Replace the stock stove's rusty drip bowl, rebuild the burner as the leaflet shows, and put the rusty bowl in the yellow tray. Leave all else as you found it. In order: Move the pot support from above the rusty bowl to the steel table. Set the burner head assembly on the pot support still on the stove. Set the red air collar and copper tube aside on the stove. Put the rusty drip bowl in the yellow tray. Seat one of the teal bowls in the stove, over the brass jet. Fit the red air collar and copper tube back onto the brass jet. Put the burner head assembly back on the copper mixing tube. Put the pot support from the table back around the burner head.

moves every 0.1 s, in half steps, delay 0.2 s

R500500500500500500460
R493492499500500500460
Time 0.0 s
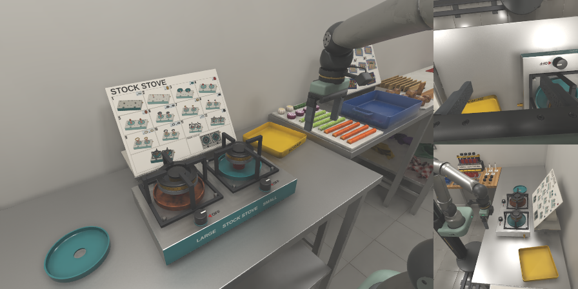C530 R575576407500600500415500447110e584498319

R481482495500500500460
R457486490501500502460
R429498486503500501478
R411508483503500501500
R403512480503500503500
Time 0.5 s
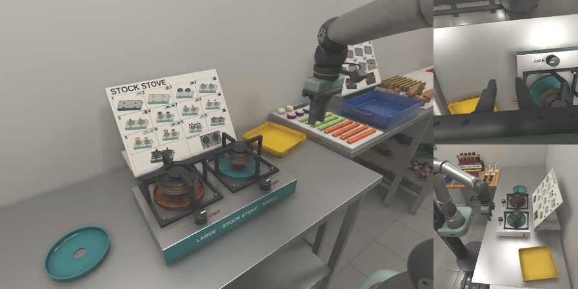C530 R568574405499600501415500447029e583498318

R400512479503500503500
R400512479503500503500
R398512480503500503500
R398510480506500504500
R400510479506498504500
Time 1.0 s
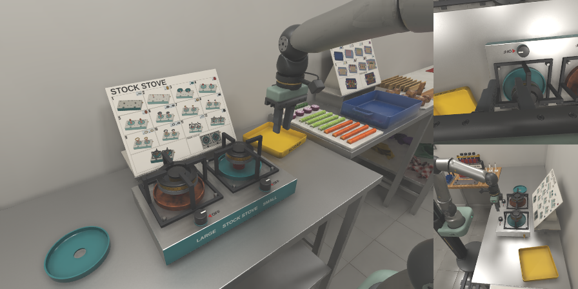C530 R541577400498600504415500447029e580498317

R400512479504498505500
R398512480503500503500
R398512480505500502500
R398512480506500504500
R399512477504500505500
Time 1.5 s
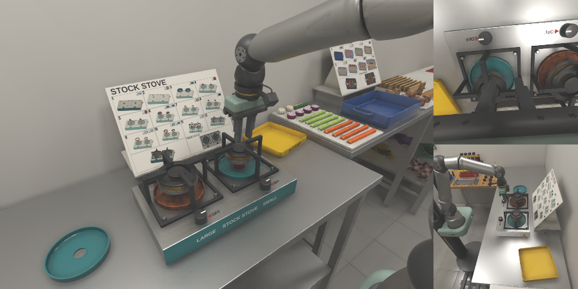C530 R512580394495600509416501446029e572499321

R400510479504500505500
R398510480
R401512481503500503500
R403512480505500502500
R419510482
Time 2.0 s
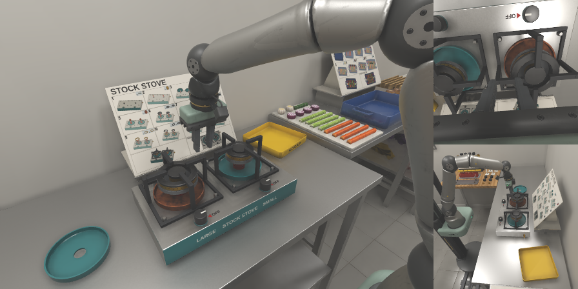C530 R484583388492599512416500446029e559504325

R438508487502498504500
R465504493
R486500497
hold
hold
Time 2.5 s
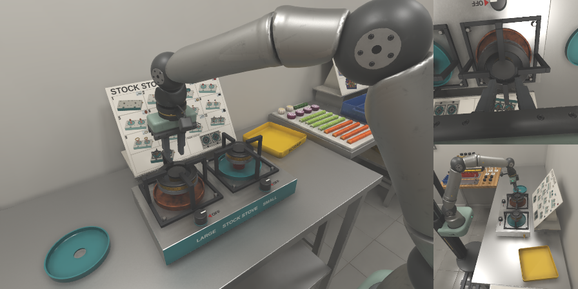C530 R467585384490599514416500446029e548509328

R502502499
R502512504
R499522509
R499528509
R499532507
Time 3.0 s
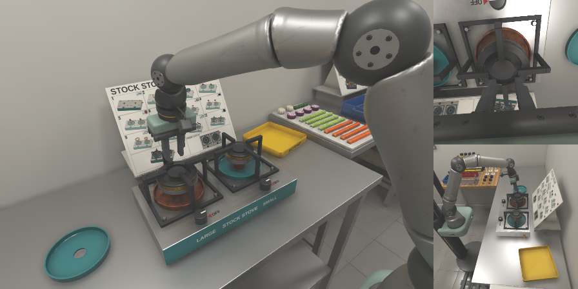C530 R467587385490598514416499446029e547510329

R497540508502500499500
R497548508
R496542506
R498530505
R499516503
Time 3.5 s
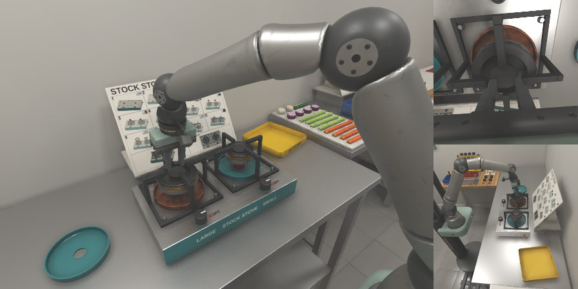C530 R466598387491598515416500446029e543513331

hold
hold
R500500500500500500514
hold
hold
hold
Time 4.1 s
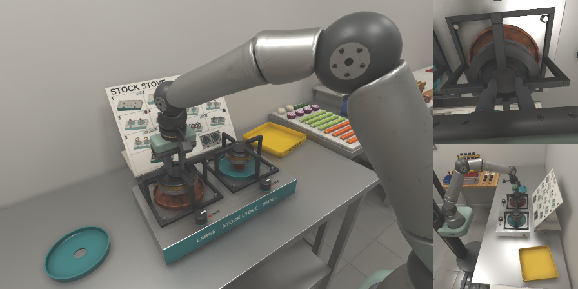C530 R466600388491598515416500446040e543513331

R497496499
R497482499
R497462499
R497444499
R499444498
R500464500
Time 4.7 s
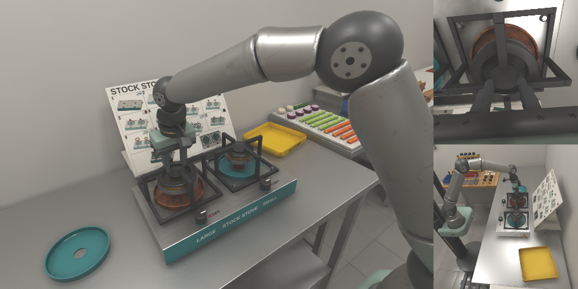C530 R466595388491599515416501446039e544512331

R500484500
hold
hold
R502468499
R502440499
R505418502
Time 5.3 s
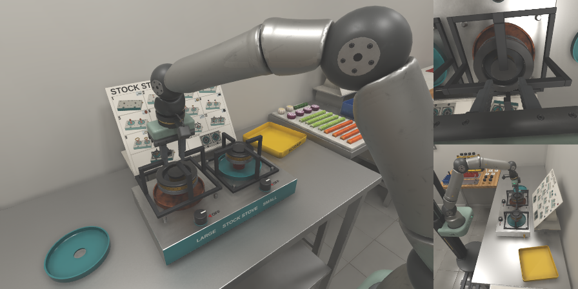C530 R466591388491598515416500446039e545511330

R515416505
R540434512500502500500
R566458518
R587480527
R597490529
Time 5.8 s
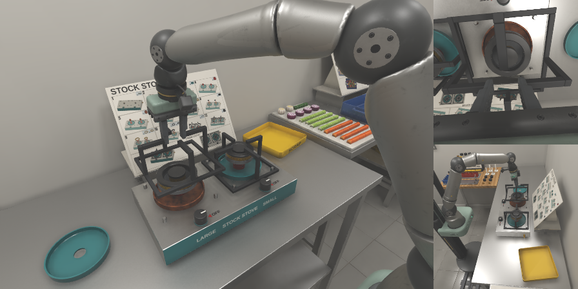C530 R472573389491599515416501446039e552507328

R603492529
R604492530
R604492530
R604494530499502498500
R603494529
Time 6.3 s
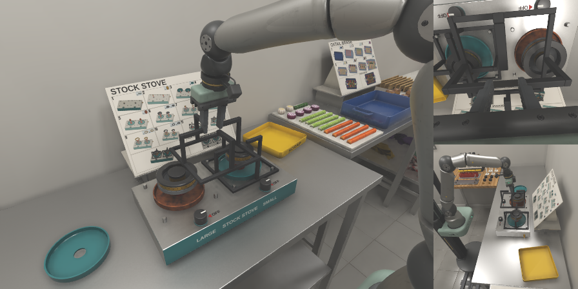C530 R499572398491598515416500446039e567501323

R601494529
R601494529
R602496531501502497500
R602496531
R601494529
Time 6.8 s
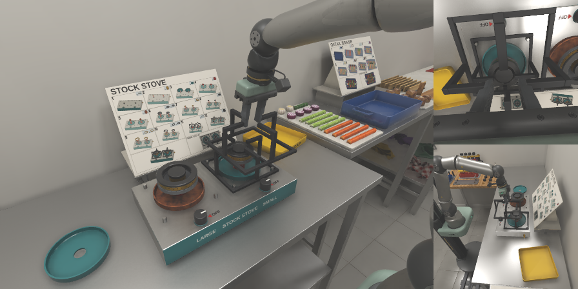C530 R525572405491599514416500446039e575499320

R603494529
R604494530499502498500
R602494531
R601496529
R598508528
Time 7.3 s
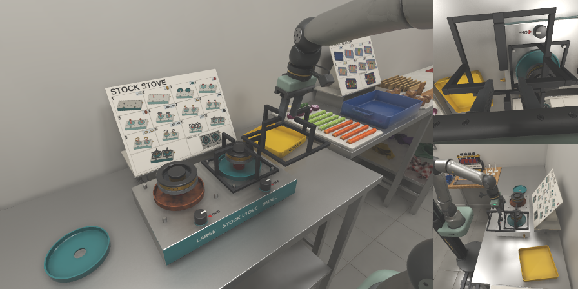C530 R553573414493599514415501447039e581498320

R591526527
R571554520
R554576514
R536590509
R526596504
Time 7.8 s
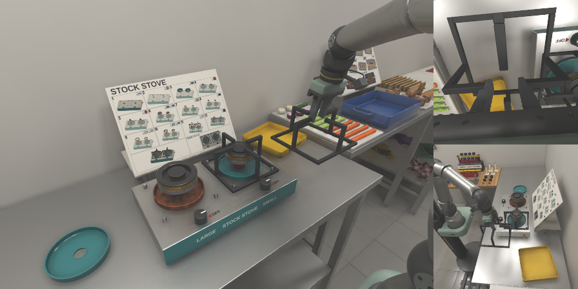C530 R580583422493599515415501447039e583500328

R516596502
R509594501
R504582498499500498500
R499564498
R497542499
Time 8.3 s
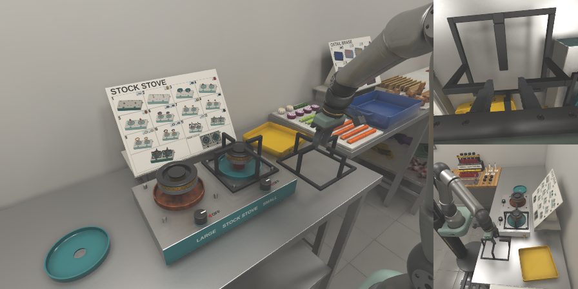C530 R585608424493599515415502447039e582504338

R499524498
R501508497
hold
hold
R498504496499500498490
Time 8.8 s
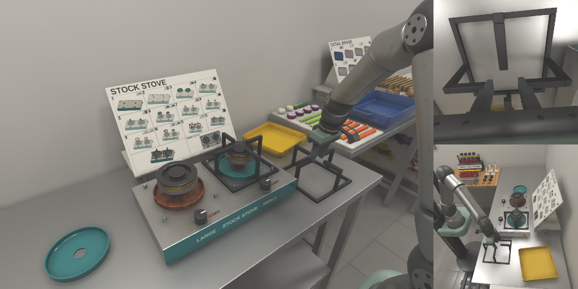C530 R585619424493599515415502447039e581506344

hold
hold
R502500499500500500500
R500486500
R497462499
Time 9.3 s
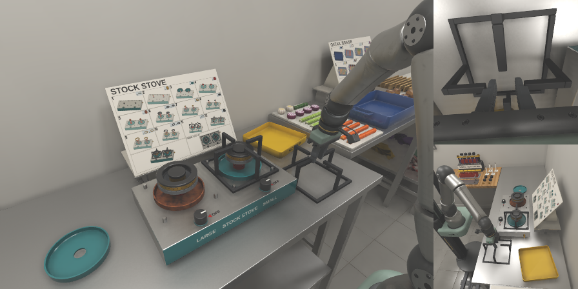C530 R585619424494599515415502447029e581506344

R484448494
R462448488
R436454481497500499500
R416462475
R406468472497500499500
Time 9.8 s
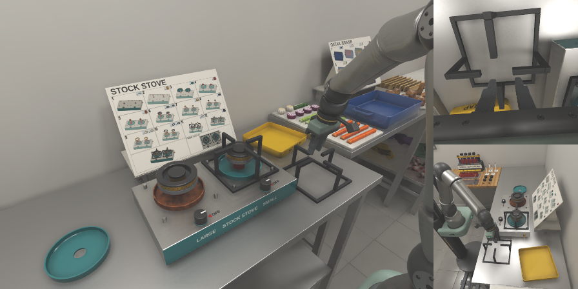C530 R579608422494599515415502447029e581503338

R403468471495500498500
R402466472495500498500
R403468471
R404470468496500500500
R403470469495500498500
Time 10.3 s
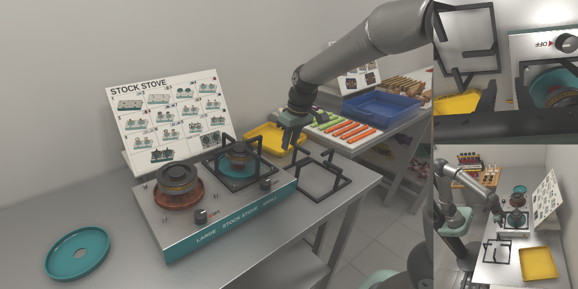C530 R551598413495599511415502447029e575501328

R402474472495500498500
R399480471496498500500
R399484471496498500500e461508501
R398486469495500498500
R398486469
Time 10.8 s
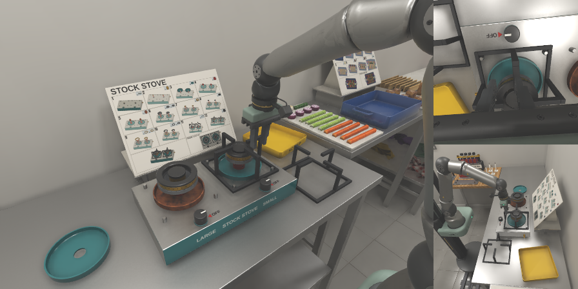C530 R526592406497600507415501447029e570501327

R401486470497500499500
R401486470495500498500
R398486469
R398486469496500500500
R400486468
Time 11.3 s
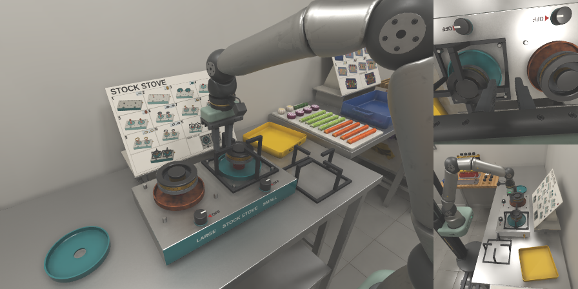C530 R498588397499600503415501447029e558505329

R403488471497500499500
R409488473497498499500
R426498479
R453514487498500501500
R477516492
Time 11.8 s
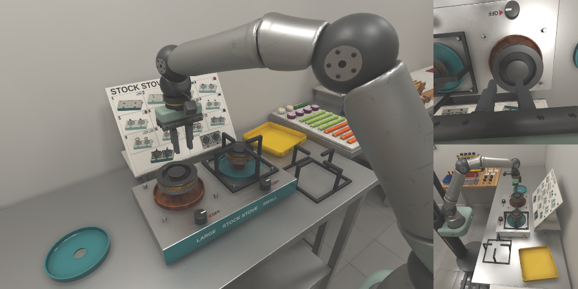C530 R470584388500600500416500446029e541515333

R493510499
hold
hold
hold
R500520500500500500528
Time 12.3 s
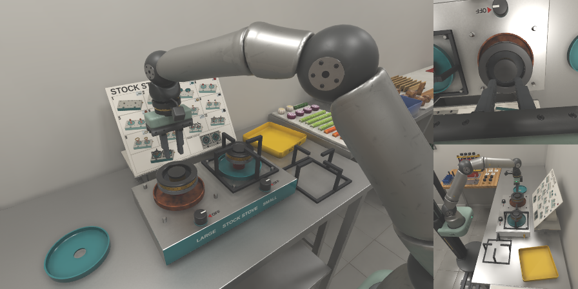C530 R467587387500600500415500447029e538517334

R502540499
R500550500
R500550500
R500548500
R500544500
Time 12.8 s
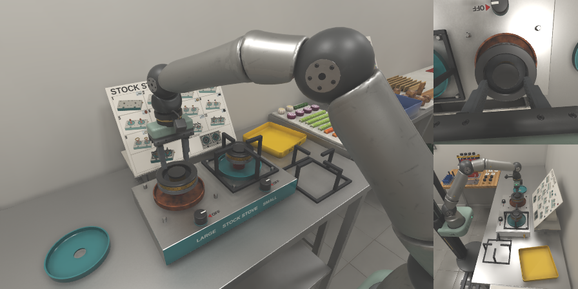C530 R467597387500600500415500447057e537518334

R500540500
R500536500
R502522499
hold
hold
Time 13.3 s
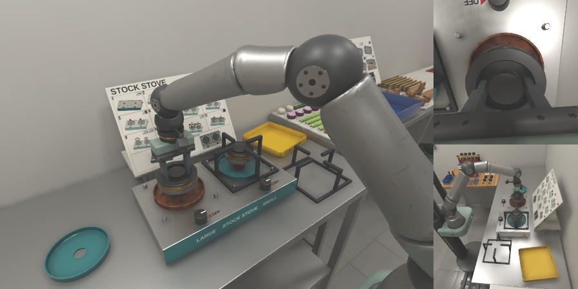C530 R467607387500600500415500447057e535520336

hold
R498498501500500500516
hold
R500500500
hold
hold
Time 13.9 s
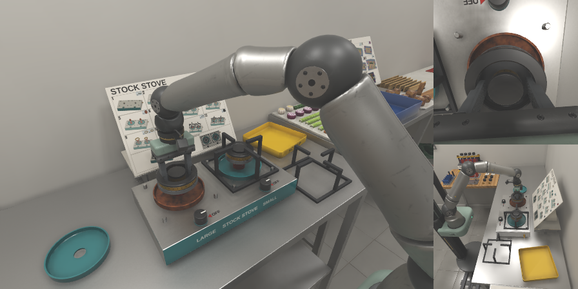C530 R467607387500600500415500447063e535520336

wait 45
R500494500
R500484500
R500472500
R500458500
R500464500
hold
hold
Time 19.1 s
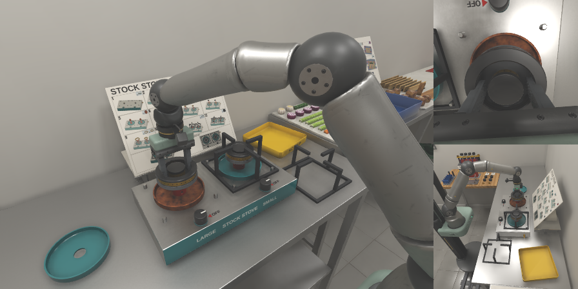C530 R467602387500600500415500447063e536519335

R500492500
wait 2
R512474508
R527456517
R546444528
R560446535
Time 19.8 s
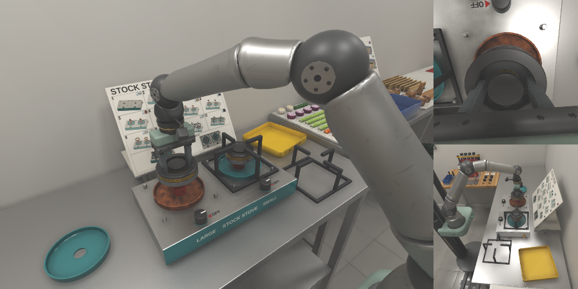C530 R470597389500600500415500447063e539517335

R573458545
R579474549
R582484550
R583486552
R583484552
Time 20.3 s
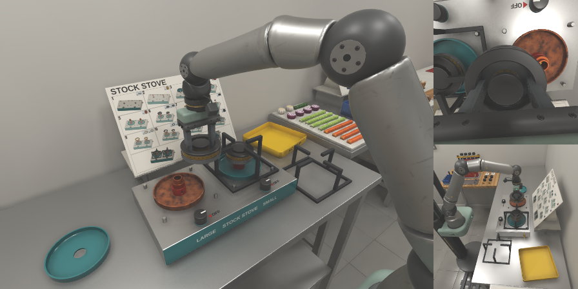C530 R489589402500600500415500447063e549512337

R582484550
R578486547
R570494544
R551510533
R532526519
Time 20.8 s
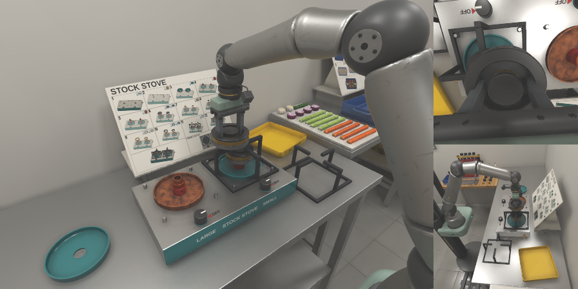C530 R511588416500600500415500447063e557510341

R516526506
R504518500
R501504497
hold
R500502500
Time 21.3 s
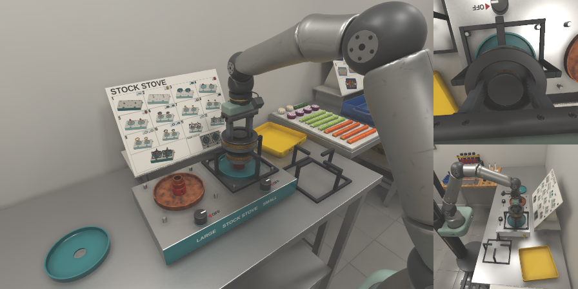C530 R515594418500600500415500447063e558511343

hold
hold
R500502500500500500495
hold
hold
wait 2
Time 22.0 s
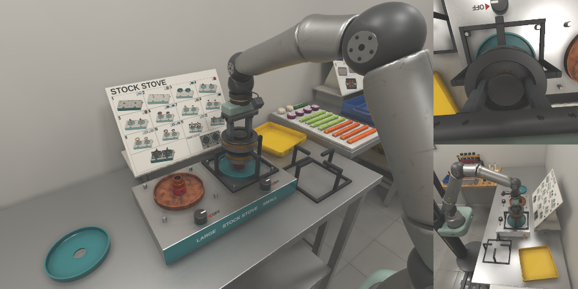C530 R515594418500600500415500447058e558511343

R500484500
R500464500
R497448497
R493442494
R476460484
R453488470
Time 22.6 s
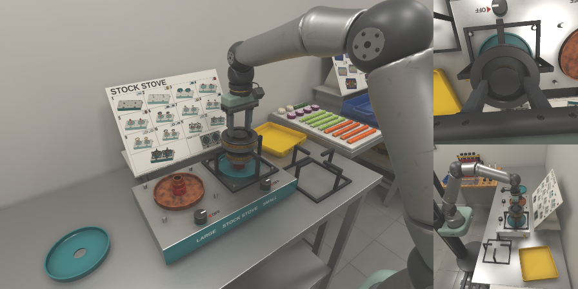C530 R515585418500600500415500447058e559510341

R430508458
R418514450
R412516446
R412520446
R417534448
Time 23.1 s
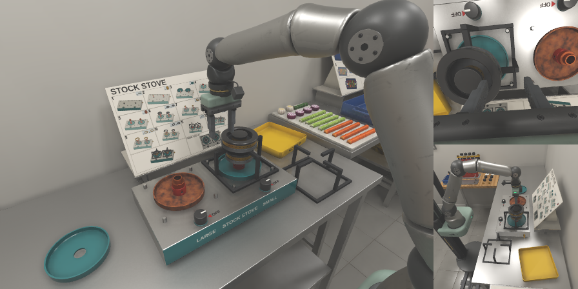C530 R498584408500600500415500447058e555510338

R424548452e456518488
R429560454
R430564456
R438564461
R447564466
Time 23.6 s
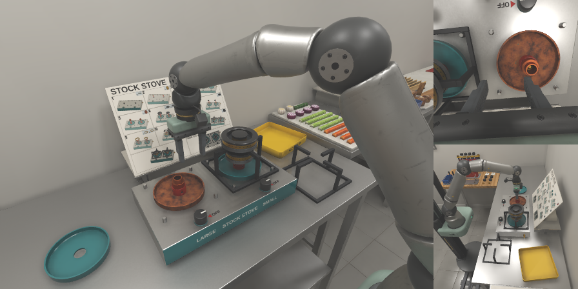C530 R475598393500600500415500447058e541516336

R465566478
R485568491
R497560499
R500546500
R501526502
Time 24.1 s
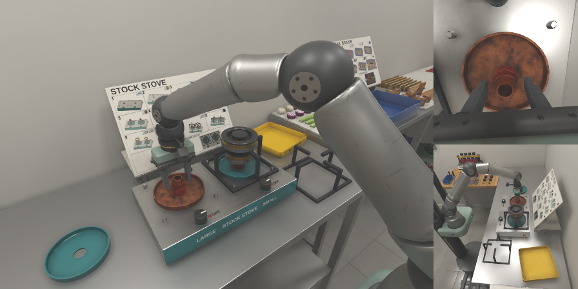C530 R467616387500600500415500447058e533523337

hold
hold
hold
R500500500500500500460
R500500500500500500460
R500500500500500500490
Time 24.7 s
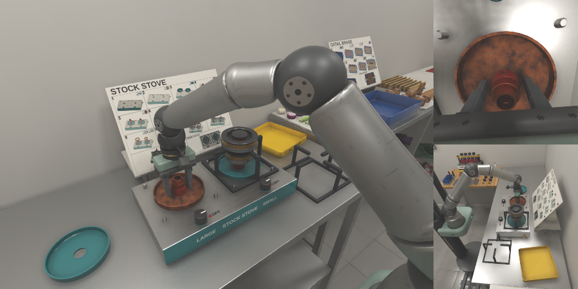C530 R467619388500600500415500447058e532523337

R500500500500500500490
R500500500500500500490
R500486500
R500466500
R500452500
R500450500
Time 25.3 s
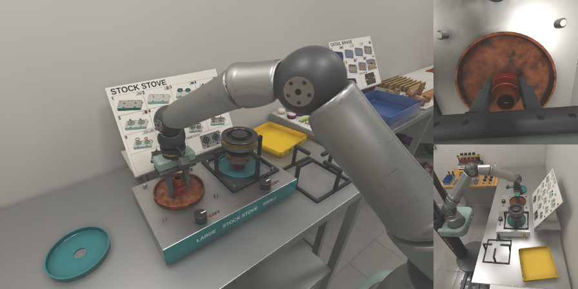C530 R467617388500600500415500447041e533522337

R500464500
R502484499
hold
hold
R523500488
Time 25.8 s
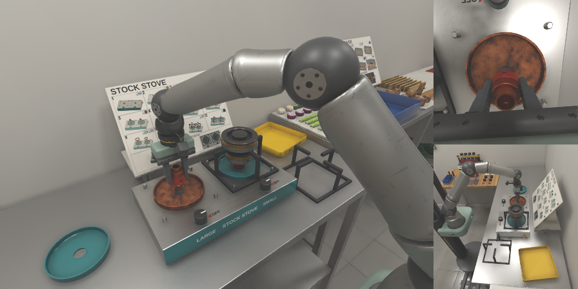C530 R467609388500600500415500447041e535520336

R550500475
R575500462
R590508456
R596512454
R592516455
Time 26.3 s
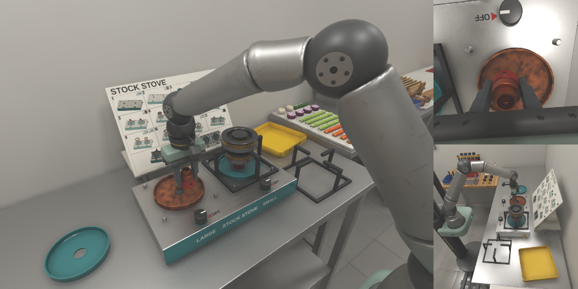C530 R479610381500600500415500447041e546511329

R572528464
R548540476
R523538488
R507528497
R502514499
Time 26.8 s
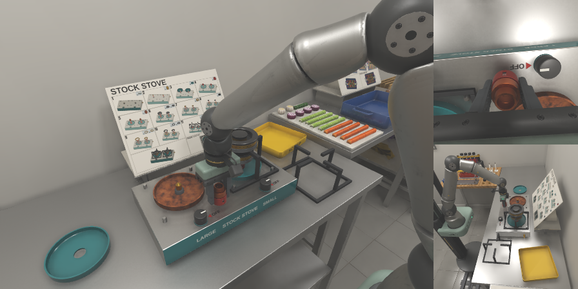C530 R499618372500600500415500447041e554506325

hold
hold
R498500501500500500516
hold
hold
